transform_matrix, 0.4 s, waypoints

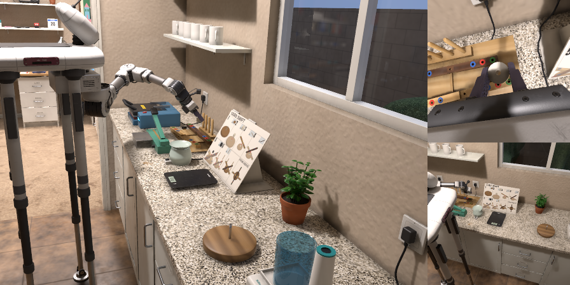R 767 -111 1064, 62 -9 -78, -14 -99 0, 36. Base. Camera -212 -1897 1626, 49 81 -33, 86 -50 4
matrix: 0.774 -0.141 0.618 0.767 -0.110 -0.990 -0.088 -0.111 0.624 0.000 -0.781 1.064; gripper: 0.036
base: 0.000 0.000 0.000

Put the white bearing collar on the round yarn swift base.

matrix: 0.773 -0.141 0.618 0.767 -0.111 -0.990 -0.087 -0.112 0.624 -0.001 -0.781 1.064; gripper: 0.000
base: -0.003 -0.049 -0.107
